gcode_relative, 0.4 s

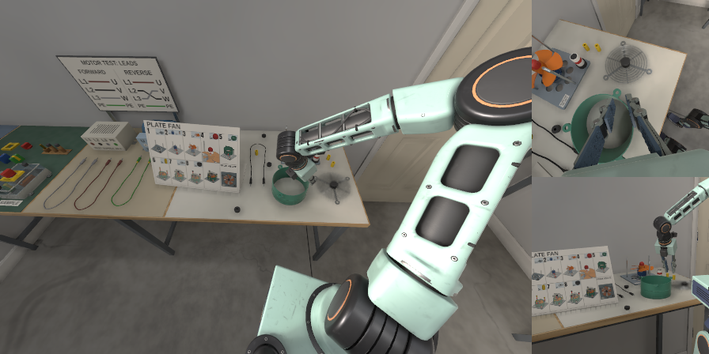R 463 126 140, 40 -29 -87, -60 -80 0, 26. Base. Camera -8 158 710, 59 19 -79, 30 -95 0

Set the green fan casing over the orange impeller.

G91 G1 X-25.6 Y-2.7 Z-18.6 A-1.1 B-1.6 C16.4 S25.8
